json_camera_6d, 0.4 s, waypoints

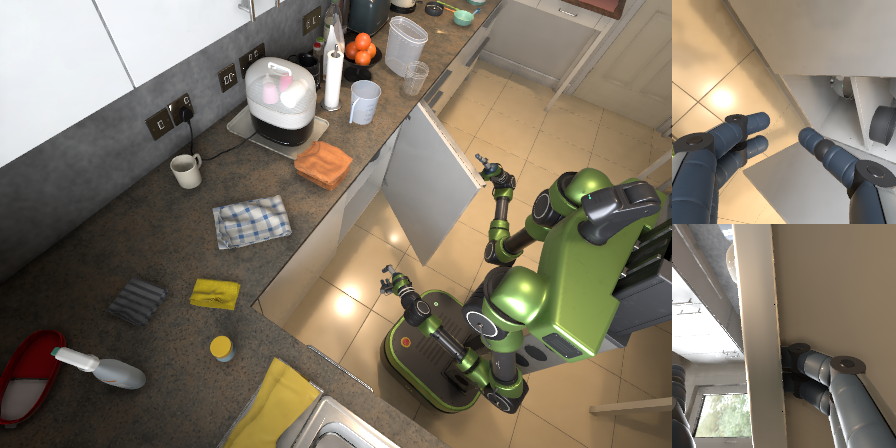R 554 -225 1435, -99 -1 -15, -13 53 84, 68, tips 0 -93 135, 12 -9 133, -12 -9 133. L 201 214 1374, -35 -13 93, -9 -98 -17, 25, tips 0 22 146, 12 -21 147, -12 -21 146. Base. Camera 1903, 9 -54 -84
{"right": {"position": [0.554, -0.225, 1.435], "rotation": [-0.066, -0.848, 0.526, -0.132, 0.530, 0.838], "gripper": 0.068, "thumb": [0.000, -0.093, 0.135], "index": [0.012, -0.009, 0.133], "middle": [-0.012, -0.009, 0.133]}, "left": {"position": [0.201, 0.214, 1.374], "rotation": [-0.934, 0.143, -0.328, -0.091, -0.981, -0.168], "gripper": 0.025, "thumb": [0.000, 0.022, 0.146], "index": [0.012, -0.021, 0.147], "middle": [-0.012, -0.021, 0.146]}, "base": [0.000, 0.000, 0.000]}

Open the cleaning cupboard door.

{"right": {"position": [0.497, -0.211, 1.421], "rotation": [0.013, -0.845, 0.534, -0.136, 0.527, 0.839], "gripper": 0.068, "thumb": [0.000, -0.093, 0.135], "index": [0.012, -0.008, 0.134], "middle": [-0.012, -0.008, 0.133]}, "left": {"position": [0.201, 0.214, 1.374], "rotation": [-0.934, 0.144, -0.328, -0.092, -0.981, -0.169], "gripper": 0.025, "thumb": [0.000, 0.021, 0.145], "index": [0.012, -0.021, 0.147], "middle": [-0.012, -0.022, 0.147]}, "base": [0.000, 0.000, 0.000]}
